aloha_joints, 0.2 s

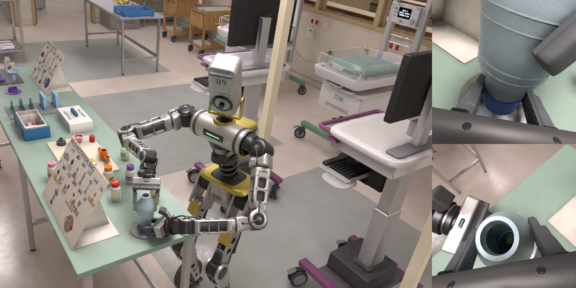R joints 72 29 -75 103 -122 65 29, 509 7 122, 44 44 -78, 70 -71 0, 71. L joints 35 28 -46 84 -80 46 -64, 503 -1 31, 22 -91 -35, -97 -24 0, 52. Torso joints 415. Base. Camera 1433 1038 1159, -70 -54 -46, -65 76 10
[0.609, 0.481, -0.803, 1.470, -1.403, 0.802, -1.113, 0.47, 1.260, 0.498, -1.305, 1.803, -2.127, 1.141, 0.509, 0.64, 0.415, 0.000, 0.000, 0.000]

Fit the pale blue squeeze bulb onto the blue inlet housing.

[0.611, 0.481, -0.802, 1.467, -1.402, 0.803, -1.113, 0.38, 1.235, 0.494, -1.321, 1.788, -2.149, 1.121, 0.505, 0.55, 0.415, 0.000, 0.000, 0.000]
